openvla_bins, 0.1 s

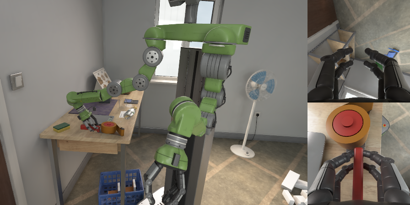R -415 179 1288, 47 82 33, 10 32 -94, 15, tips 19 -15 147, 18 16 145, -18 15 146, -18 -16 146. L 15 266 502, -30 94 -13, 94 32 13, 27, tips 18 22 147, 18 -22 147, -18 -22 146, -18 21 146. Base. Camera 657, 6 -94 -33

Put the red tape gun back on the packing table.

128 129 128 128 128 127 0 128 128 128 128 129 129 128 128 128 128 128 128 128 128 128 128 128 128 56 128 128 128 128 128 128 128 128 128 128 128 128 128 128 128
